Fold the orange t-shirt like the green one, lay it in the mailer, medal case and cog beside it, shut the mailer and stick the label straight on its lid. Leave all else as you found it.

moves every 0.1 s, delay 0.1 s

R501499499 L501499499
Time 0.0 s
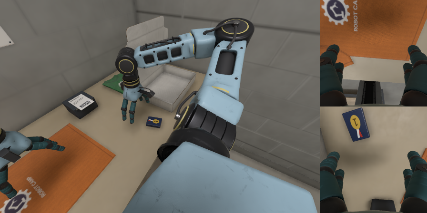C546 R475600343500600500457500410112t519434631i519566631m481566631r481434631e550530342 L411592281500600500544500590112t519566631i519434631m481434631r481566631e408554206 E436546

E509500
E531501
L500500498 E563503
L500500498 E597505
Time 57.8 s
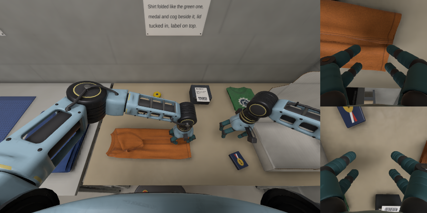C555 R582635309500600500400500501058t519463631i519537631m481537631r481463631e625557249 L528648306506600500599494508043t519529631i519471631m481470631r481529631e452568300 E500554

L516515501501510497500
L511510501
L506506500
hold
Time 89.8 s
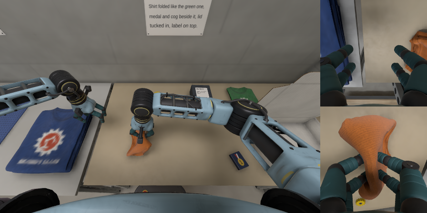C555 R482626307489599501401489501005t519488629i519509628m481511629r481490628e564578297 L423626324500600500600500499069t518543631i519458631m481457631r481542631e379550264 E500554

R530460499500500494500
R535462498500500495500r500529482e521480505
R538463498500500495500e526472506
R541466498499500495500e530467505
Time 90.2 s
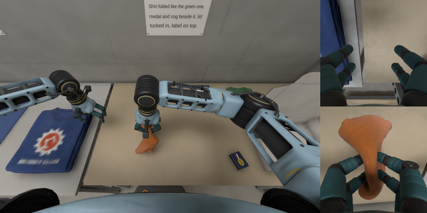C555 R491614306494600501400494501005t519488629i519509628m481511629r481490629e570572299 L423626324500600500600500499069t518543631i519458631m481457631r481542631e379550264 E500554

R542470498499500495500e532464503
R542474498t500520490e532469499
R542478498499500497500e532476495
R541481498e533478492
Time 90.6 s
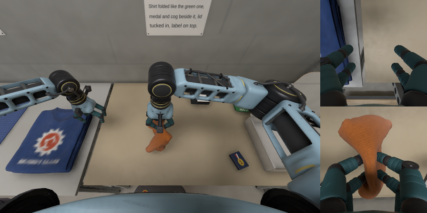C555 R503604306498600500400498501005t519488629i519509628m481511629r481490629e580562299 L423626324500600500600500499069t518543631i519458631m481457631r481542631e379550264 E500554

R540483499500500498500e534478490
R538485499e533481488
R537487499
R535489498
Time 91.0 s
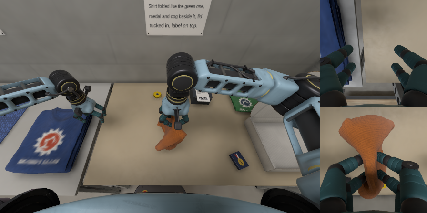C555 R514599306500600501400500501005t519488629i519509628m481511629r481490629e591556295 L423626324500600500600500499069t518543631i519458631m481457631r481542631e379549264 E500554

R533490498
R531492498
R529493499
R527494499
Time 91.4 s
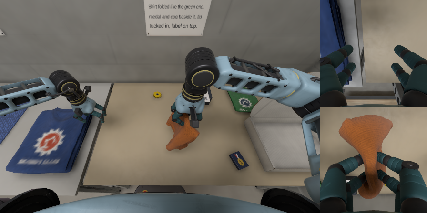C555 R524597306500600501400500501005t519488629i519509628m481511629r481490629e599555290 L423626324500600500600500499069t518543631i519458631m481457631r481542631e379550264 E500554

R525495499
R523496499
R522496499
R521497499
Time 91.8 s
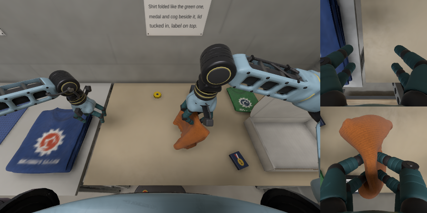C555 R532595306500600500400500501005t519488629i519509628m481511629r481490629e605554285 L423626324500600500600500499069t518543631i519458631m481457631r481542631e379550264 E500554

R519498498
R514499498
hold
hold
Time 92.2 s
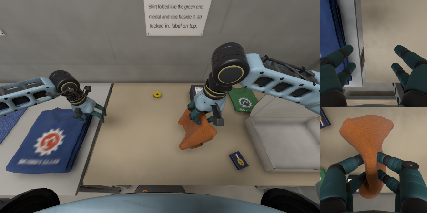C555 R537595305500600500400500501005t519488629i519509628m481511629r481490629e609554282 L423626324500600500600500499069t518543631i519458631m481457631r481542631e379550264 E500554

hold
hold
hold
hold
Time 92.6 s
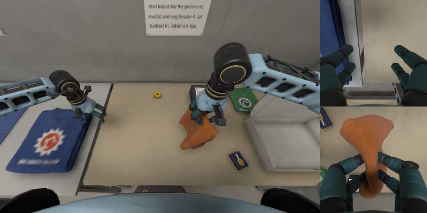C555 R538595305500600500400500501005t519488629i519509628m481511629r481490629e609554282 L423626324500600500600500499069t518543631i519458631m481457631r481542631e379550264 E500554

hold
R501500499
hold
hold
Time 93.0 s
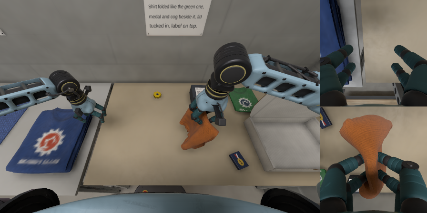C555 R538595305500600500400500501005t519488629i519509628m481511629r481490629e609554282 L423626324500600500600500499069t518543631i519458631m481457631r481542631e379550264 E500554

R501499499
hold
R501499499
hold
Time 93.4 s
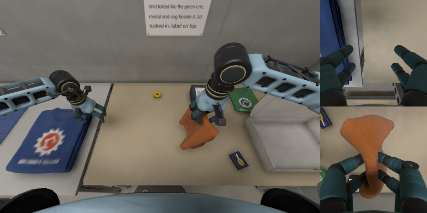C555 R538595305500600500400500501005t519488629i519509628m481511629r481490629e609554282 L423626324500600500600500499069t518543631i519458631m481457631r481542631e379550264 E500554

hold
hold
hold
hold
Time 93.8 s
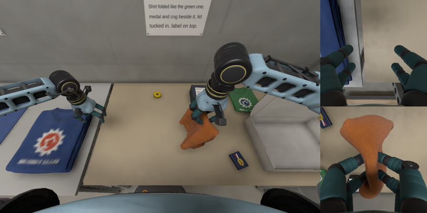C555 R538595306500600500400500501005t519488629i519509628m481511629r481490629e609554282 L423626324500600500600500499069t518543631i519458631m481457631r481542631e379550264 E500554

hold
B501498499
B503490494
B507479487
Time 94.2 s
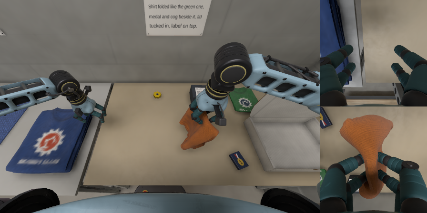C554 R538595306500600500400500501005t519488629i519509628m481511629r481490629e611554282 L423626324500600500600500499069t518543631i519458631m481457631r481542631e381550265 E500554

B510467479
B514457473
B516448467
B518441463
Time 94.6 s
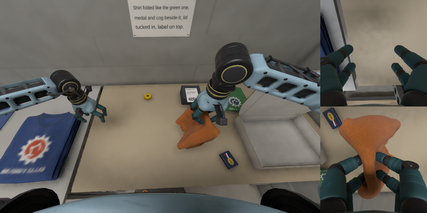C554 R539595306500600500400500501005t519488629i519509628m481511629r481490629e614554281 L424626324500600500600500499069t518543631i519458631m481457631r481542631e384550268 E500554

B519437461
R500499497500500500500 B519435460
B519436460
B518439462
